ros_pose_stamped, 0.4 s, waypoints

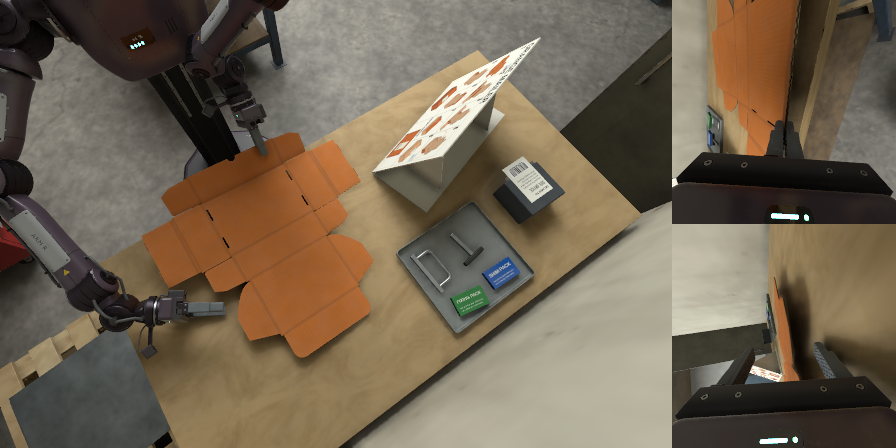R 695 -208 938, 49 84 -24, -12 -21 -97, 85. L 383 87 948, 71 -9 -70, -70 -9 -71, 3. Base. Camera 905 -22 1786, -26 18 -95, 55 84 1
right_pose: {position: {x: 0.6951, y: -0.2079, z: 0.9383}, orientation: {x: -0.760, y: 0.205, z: -0.159, w: 0.596}}
right_gripper: {position: 0.0850}
left_pose: {position: {x: 0.3834, y: 0.0873, z: 0.9485}, orientation: {x: -0.667, y: 0.635, z: -0.313, w: 0.233}}
left_gripper: {position: 0.0026}
base: {forward: 0.0000, left: 0.0000, turn_left: 0.000}

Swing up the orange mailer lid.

right_pose: {position: {x: 0.7255, y: -0.1554, z: 0.9394}, orientation: {x: -0.760, y: 0.205, z: -0.159, w: 0.595}}
left_pose: {position: {x: 0.3836, y: 0.0872, z: 0.9466}, orientation: {x: -0.670, y: 0.634, z: -0.313, w: 0.228}}
left_gripper: {position: 0.0000}
base: {forward: 0.0004, left: 0.0001, turn_left: 0.000}
